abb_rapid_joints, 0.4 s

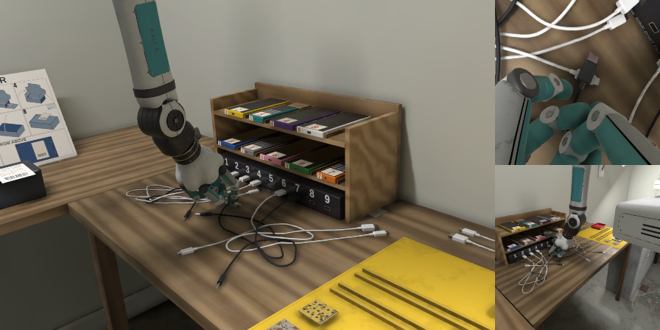R joints -9 55 119 -11 -26 106, 575 107 30, 50 17 -85, 12 -98 -12, 21, tips 0 -21 144, -21 7 91, 12 17 147, 14 1 115, 10 -9 116. Torso joints 808. Base. Camera 159 -779 459, 45 82 -34, 86 -50 -7
MoveAbsJ [-9.3,55.3,118.9,-11.2,-26.4,105.6], vmax, fine, tool0;
g_MoveTo 21.4;
Set_thumb [0.0,-21.3,144.5];
Set_index [-20.9,7.0,91.0];
Set_middle [11.9,16.5,146.6];
Set_ring [14.4,1.3,115.4];
Set_little [9.8,-9.1,116.5];
Set_torso [808.3];
Set_base [0.0,0.0,0.0];

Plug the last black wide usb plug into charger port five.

MoveAbsJ [-10.2,58.3,115.4,-9.3,-26.6,103.7], vmax, fine, tool0;
g_MoveTo 20.2;
Set_thumb [0.0,-20.3,143.6];
Set_index [-20.1,6.8,93.1];
Set_middle [12.3,16.9,146.5];
Set_ring [13.4,-2.7,111.4];
Set_little [12.1,-4.8,112.0];
